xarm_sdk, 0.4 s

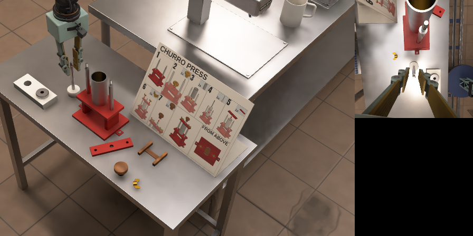R 696 -378 146, 0 1 -100, -98 19 1, 32. Camera -234 -1518 1514, 55 38 -75, 64 -77 8
arm.set_servo_cartesian([695.8, -378.1, 146.1, 179.6, 0.4, -100.7])
arm.set_gripper_position(155)

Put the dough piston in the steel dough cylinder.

arm.set_servo_cartesian([695.1, -378.0, 144.0, 180.1, 0.7, -100.7])
arm.set_gripper_position(1)
